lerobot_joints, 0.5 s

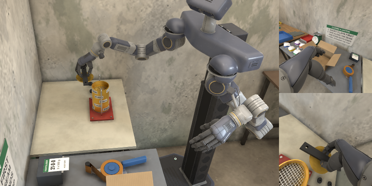R joints 67 54 -62 94 40 -78 18, 542 -383 225, 3 0 -100, 98 -17 3, 22, tips 15 28 124, 24 65 125, 7 66 125, -10 42 56, -22 42 51. L joints -42 -52 126 128 100 -83 32, 278 391 380, 49 -50 -71, -78 -62 -11, 96, tips 15 12 123, 21 -106 124, 4 -106 125, -13 -107 122, -28 -104 102. Torso joints 633. Base. Camera 828 1007 1132, -34 -73 -59, -92 38 7
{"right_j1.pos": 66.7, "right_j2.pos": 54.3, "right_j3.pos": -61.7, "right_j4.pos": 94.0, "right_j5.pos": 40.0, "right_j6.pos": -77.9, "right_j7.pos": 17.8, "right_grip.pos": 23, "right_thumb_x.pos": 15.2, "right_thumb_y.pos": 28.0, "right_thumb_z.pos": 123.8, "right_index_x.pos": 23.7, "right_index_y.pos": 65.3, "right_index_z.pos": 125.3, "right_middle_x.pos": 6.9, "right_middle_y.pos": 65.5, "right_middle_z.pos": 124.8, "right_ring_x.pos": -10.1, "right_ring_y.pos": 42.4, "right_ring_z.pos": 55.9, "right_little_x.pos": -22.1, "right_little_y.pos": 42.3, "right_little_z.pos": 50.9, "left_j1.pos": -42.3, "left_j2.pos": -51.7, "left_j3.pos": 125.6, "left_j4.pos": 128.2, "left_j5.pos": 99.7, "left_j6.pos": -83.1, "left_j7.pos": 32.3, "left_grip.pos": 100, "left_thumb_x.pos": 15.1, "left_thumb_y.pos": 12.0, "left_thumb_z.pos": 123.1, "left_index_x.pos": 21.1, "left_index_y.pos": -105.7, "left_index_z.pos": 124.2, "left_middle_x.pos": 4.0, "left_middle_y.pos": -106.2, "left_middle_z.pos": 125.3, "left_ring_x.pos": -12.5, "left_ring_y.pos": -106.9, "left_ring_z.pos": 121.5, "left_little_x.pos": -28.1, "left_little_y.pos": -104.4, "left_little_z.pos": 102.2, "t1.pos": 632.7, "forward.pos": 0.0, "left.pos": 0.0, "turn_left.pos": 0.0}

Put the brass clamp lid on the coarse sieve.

{"right_j1.pos": 69.8, "right_j2.pos": 51.9, "right_j3.pos": -64.6, "right_j4.pos": 113.8, "right_j5.pos": 36.9, "right_j6.pos": -91.1, "right_j7.pos": 30.9, "right_grip.pos": 8, "right_thumb_x.pos": 17.2, "right_thumb_y.pos": 50.7, "right_thumb_z.pos": 115.8, "right_index_x.pos": 21.5, "right_index_y.pos": 53.0, "right_index_z.pos": 121.0, "right_middle_x.pos": 6.0, "right_middle_y.pos": 53.8, "right_middle_z.pos": 120.4, "right_ring_x.pos": -10.2, "right_ring_y.pos": 42.6, "right_ring_z.pos": 55.8, "right_little_x.pos": -21.6, "right_little_y.pos": 41.9, "right_little_z.pos": 51.2, "left_j1.pos": -42.5, "left_j2.pos": -52.0, "left_j3.pos": 125.8, "left_j4.pos": 128.2, "left_j5.pos": 99.8, "left_j6.pos": -83.0, "left_j7.pos": 32.6, "left_grip.pos": 100, "left_thumb_x.pos": 15.0, "left_thumb_y.pos": 11.9, "left_thumb_z.pos": 123.1, "left_index_x.pos": 21.1, "left_index_y.pos": -105.6, "left_index_z.pos": 124.2, "left_middle_x.pos": 4.0, "left_middle_y.pos": -106.2, "left_middle_z.pos": 125.3, "left_ring_x.pos": -12.6, "left_ring_y.pos": -106.9, "left_ring_z.pos": 121.5, "left_little_x.pos": -28.2, "left_little_y.pos": -104.3, "left_little_z.pos": 102.2, "t1.pos": 631.6, "forward.pos": 0.0, "left.pos": -0.1, "turn_left.pos": 0.0}
